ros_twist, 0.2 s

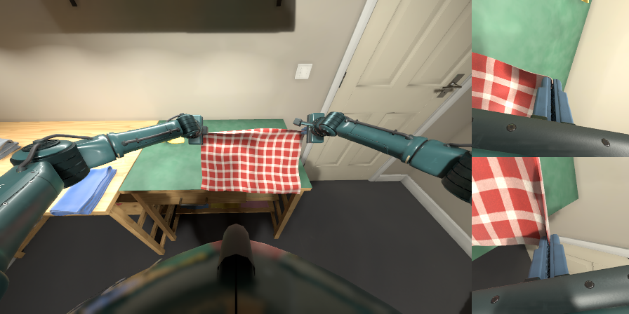R 695 -306 988, 75 0 -67, 67 0 75, 2. L 691 156 981, 74 1 -67, 67 -1 74, 2. Base. Head 0 45. Camera 110 0 1410, 71 0 -71, 0 -100 0

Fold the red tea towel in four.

right_twist: {linear: {x: 0.060, y: -0.001, z: -0.019}, angular: {x: 0.00, y: 0.00, z: 0.00}}
right_gripper: {position: 0.001}
left_twist: {linear: {x: 0.040, y: -0.002, z: -0.018}, angular: {x: 0.04, y: 0.01, z: -0.01}}
left_gripper: {position: 0.000}
cmd_vel: {linear: {x: 0.000, y: 0.000}, angular: {z: 0.00}}
head: {pan: 0.00, tilt: 0.00}
